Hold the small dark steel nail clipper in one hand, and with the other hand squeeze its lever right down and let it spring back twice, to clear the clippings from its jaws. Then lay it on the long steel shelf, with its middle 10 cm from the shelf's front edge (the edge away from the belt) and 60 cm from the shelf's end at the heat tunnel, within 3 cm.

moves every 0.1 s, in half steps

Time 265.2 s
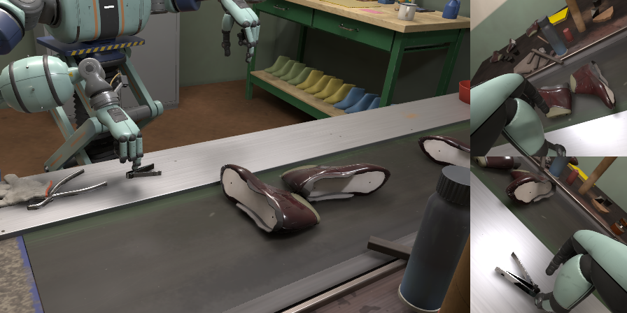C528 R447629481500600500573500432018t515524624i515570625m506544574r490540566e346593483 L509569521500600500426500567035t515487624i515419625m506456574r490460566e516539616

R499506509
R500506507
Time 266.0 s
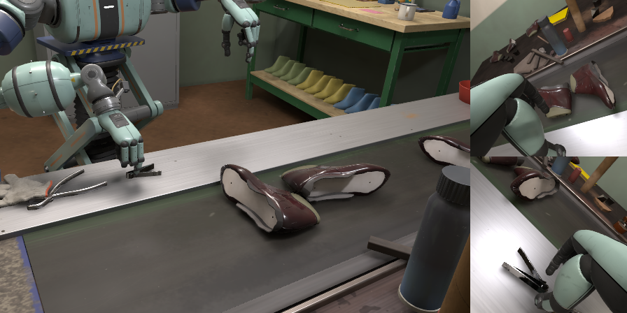C528 R447633482500600500573500432018t515524624i515570625m506544574r490540566e347595484 L509569521500600500426500567035t515487624i515419625m506456574r490460566e516539616

R499510502
R499510502
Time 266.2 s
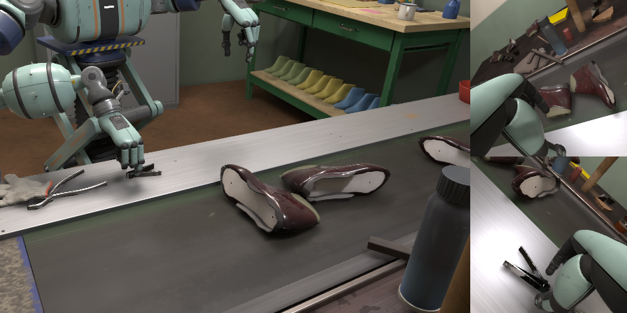C528 R447635482500600500573500432018t515524624i515570625m506544574r490540566e346595484 L509569521500600500426500567035t515487624i515419625m506456574r490460566e516539616

R499510502
R497508501
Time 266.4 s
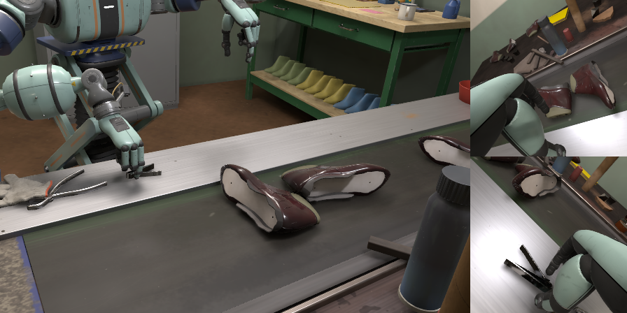C528 R447636482500600500573500432018t515524624i515570625m506544574r490540566e346596485 L509569521500600500426500567035t515487624i515419625m506456575r490460566e516539616

R497508501
R499508502
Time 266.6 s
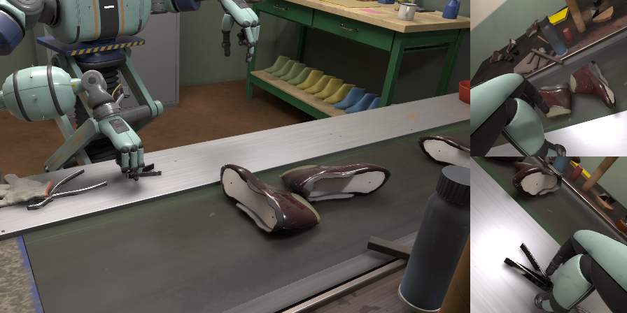C528 R447637482500600500573500432018t515523624i515570625m506544574r490540566e346596485 L509569521500600500426500567035t515487624i515419625m506456574r490460566e516539616

R498508503
R498498503
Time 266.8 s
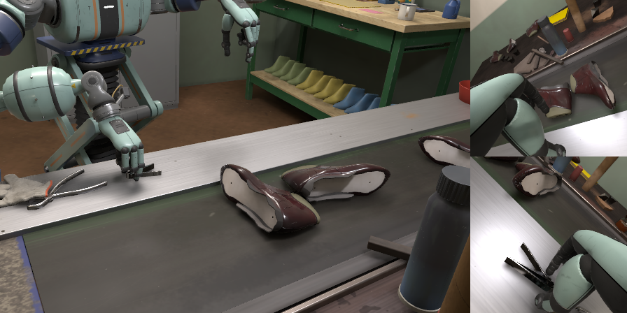C528 R447637482500600500573500432018t515524624i515571626m506544574r490540566e346596485 L509569521500600499426500567035t515487624i515419625m506456574r490460566e516539616

L499500502
hold
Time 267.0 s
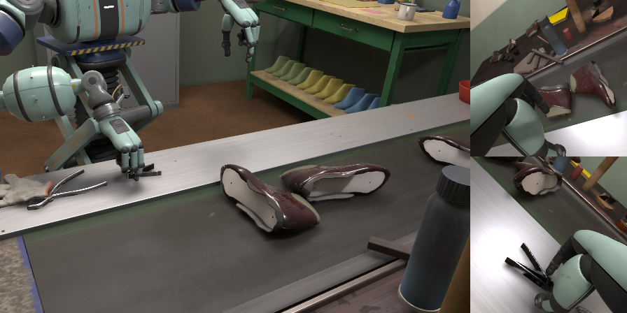C528 R447637482500600500573500432019t515523624i515571625m506544574r490540566e346596485 L509569521500600500426500567035t515487624i515419625m506456574r490460566e516539616

hold
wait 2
R500498500500502500500t500503500i500498500
